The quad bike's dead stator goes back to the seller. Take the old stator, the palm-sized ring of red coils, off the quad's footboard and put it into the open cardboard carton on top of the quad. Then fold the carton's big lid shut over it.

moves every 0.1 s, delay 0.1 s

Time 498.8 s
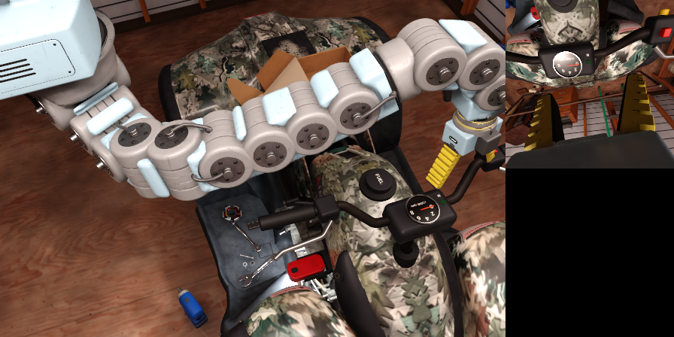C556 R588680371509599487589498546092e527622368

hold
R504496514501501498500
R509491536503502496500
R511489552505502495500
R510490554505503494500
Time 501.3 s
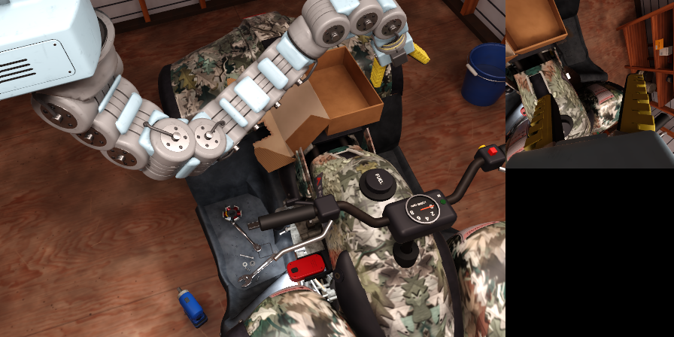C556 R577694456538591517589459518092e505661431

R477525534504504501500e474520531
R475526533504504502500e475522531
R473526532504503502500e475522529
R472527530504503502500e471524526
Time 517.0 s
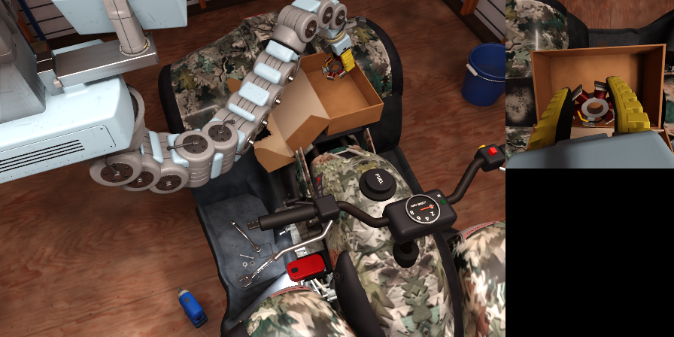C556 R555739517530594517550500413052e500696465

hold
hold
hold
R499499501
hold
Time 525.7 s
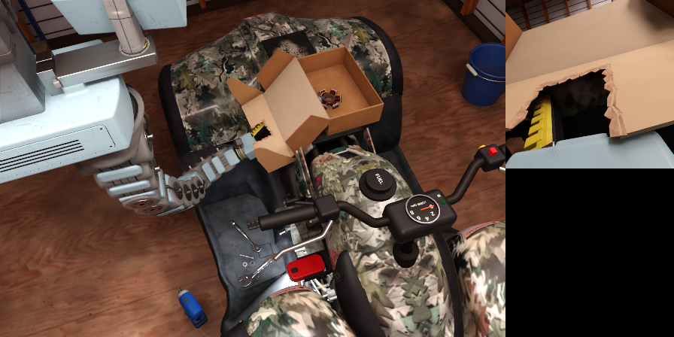C556 R502802498590466528529500404092e428794434

R496480499
R493475497500500501500
R490475496500500502500
R485475495499500502500
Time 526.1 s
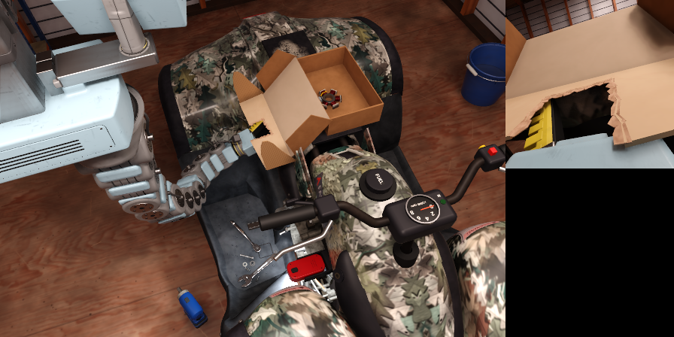C556 R500795498590467528529500404092e429794429

R482474495499500501500
R480472494500500501500
R479468495500500502500
R482463496499500504500
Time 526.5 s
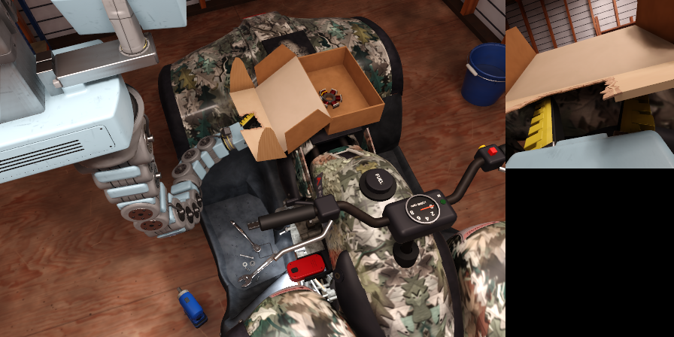C556 R492783495592471528529500404092e427792421

R486460496498500506500
R491457498498500507500
R493456499498500507500
R498456500498500508500
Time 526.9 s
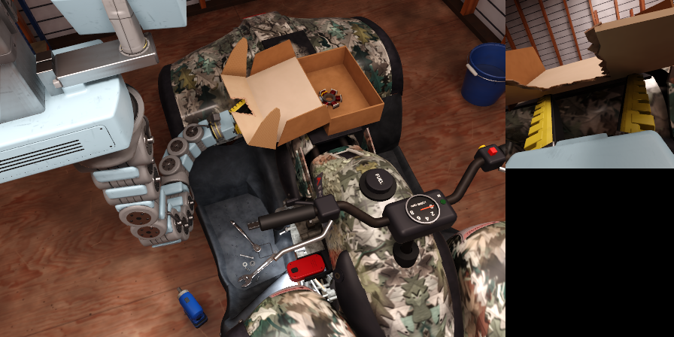C556 R486766493594482529530500404092e421787418

R502457501498500509500e482479521
R506457503498500510500
R510457504497500510500
R515457504497500510500
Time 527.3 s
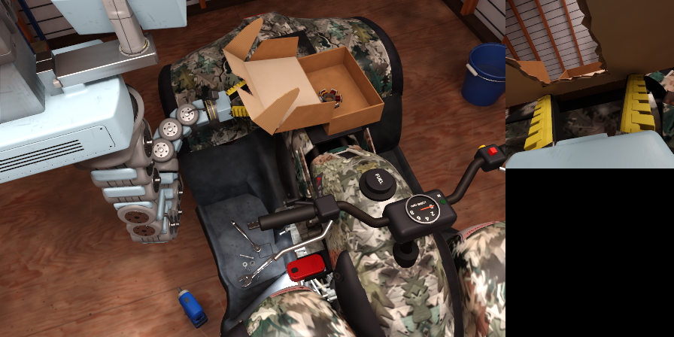C556 R486747493595498530530500405092e413778426

R518461505497501510500
R522462507497501510500
R526466508497500510500
R529468508497500510500
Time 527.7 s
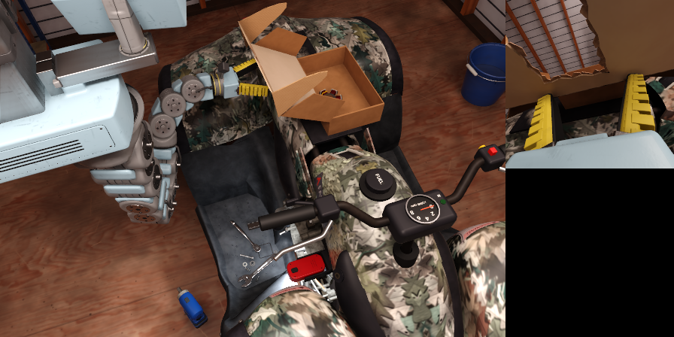C556 R494729496595515529529500404092e414763445

R532471508497500511500
R535475510497500512500
R538480510497500512500
R540485510497500512500
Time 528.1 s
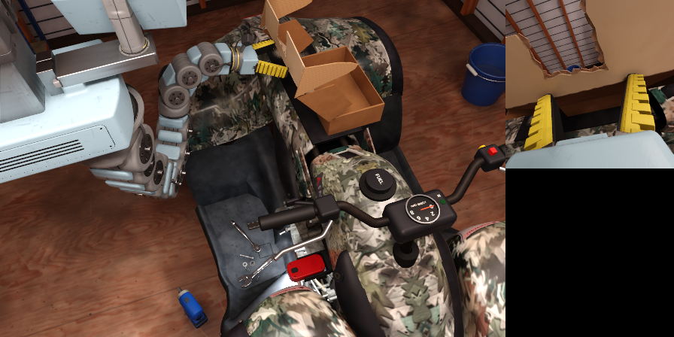C556 R508716500591532528529500404092e426744463

R541491510497500512500
R541497511497500513500
R541504511496500514500
R541510510496499514500
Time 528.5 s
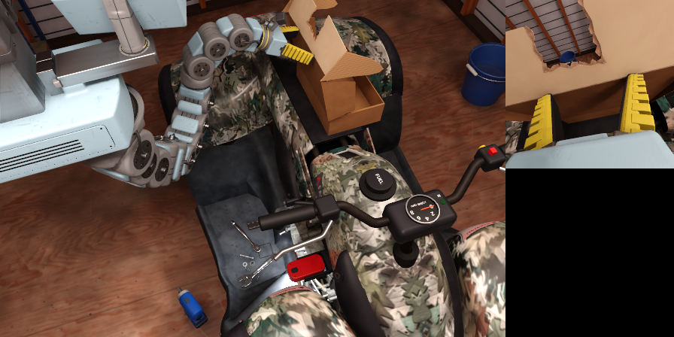C556 R526712506583550525529500404092e445727475

R539517510497499515500
R537523509497500515500
R534527509497500514500
R529534508496499515500
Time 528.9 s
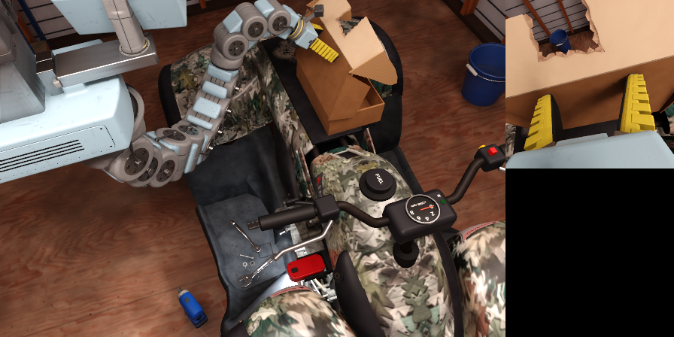C556 R543718511570568521529500404092e465716477

R525538508497499515500
R520540505497500514500
R513543503497499513500
R507539503499499511500
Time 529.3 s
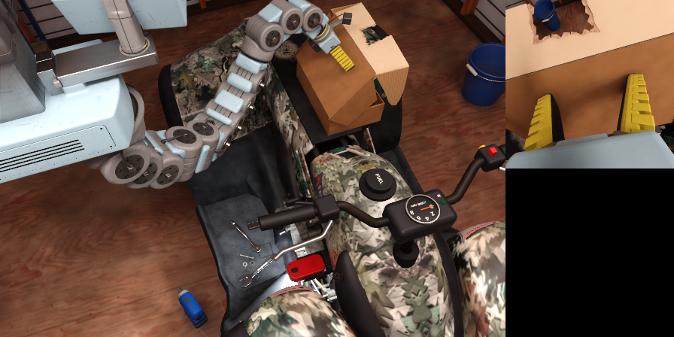C556 R555733514554583515529499404092e483711474

R504534502499500509500
R501530501499500507500
R499524500500500505500
R498520499500500504500
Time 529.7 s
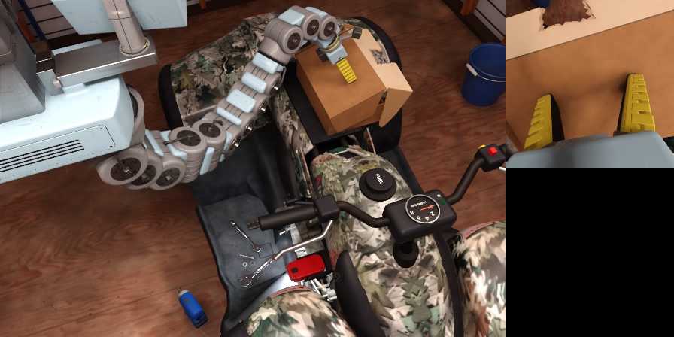C556 R558747515543589513529499404092e492711471

R499514500
R501509500500500501500
R500507500
hold
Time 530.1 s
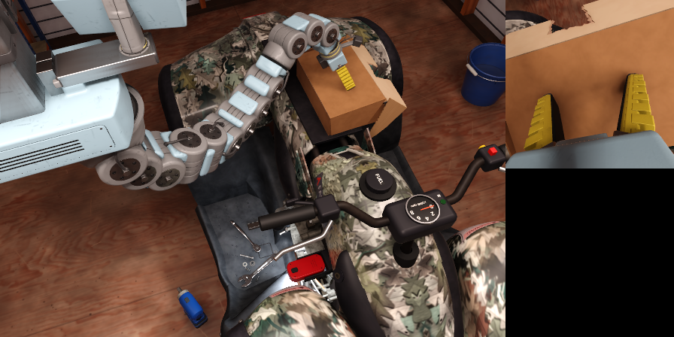C556 R557754515539591512529500404092e493713470

hold
R500501500
hold
R500499500
R496491499
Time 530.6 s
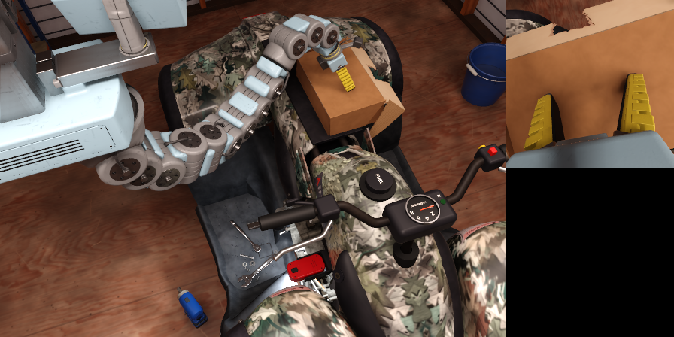C556 R557754515539591512529500404092e493713470

R492481498
R487473497500499500500
R482470496500497499500
R478468496500496497500e477488505
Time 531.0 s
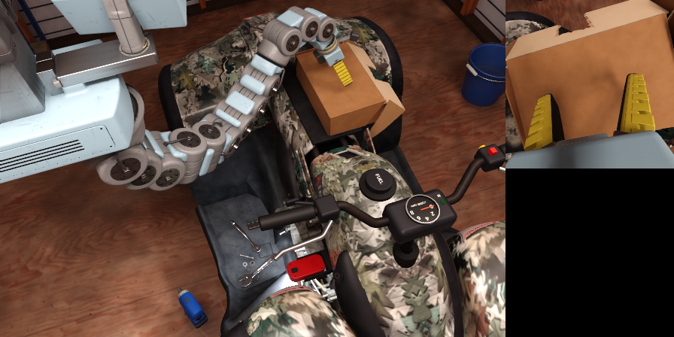C556 R553745514540591513531501405092e490711471

R475468495500496497500e471486505
R474463493501495496500e468484506
R473466494501495497500e468484506
R483480495e481489504
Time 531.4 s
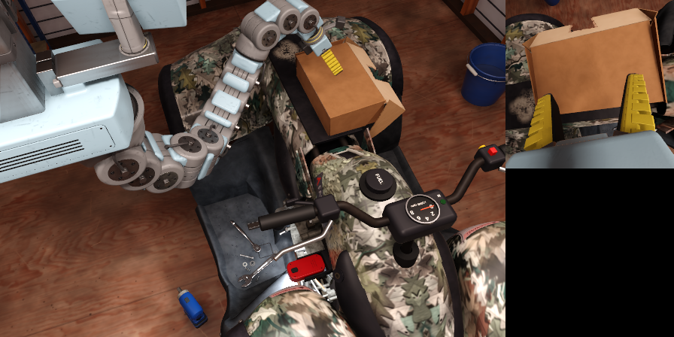C556 R542730511544588519538501407092e478706473

Re495495501
hold
R499500500499500500500
hold
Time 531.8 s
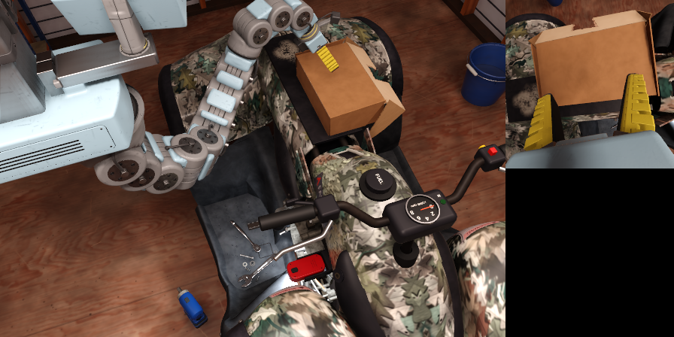C556 R540727510544588519539501408092e473704473

hold
hold
hold
hold
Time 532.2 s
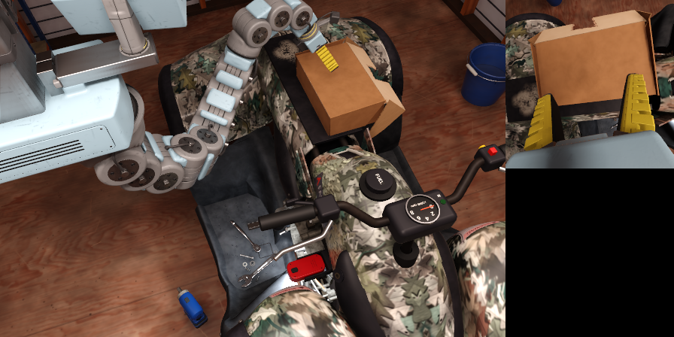C556 R540727510544588519539500408092e473704473

hold
hold
hold
hold
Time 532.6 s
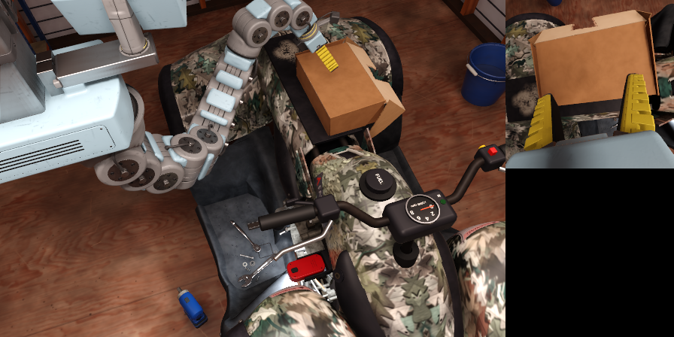C556 R539727510544588519539500408092e473704473

done
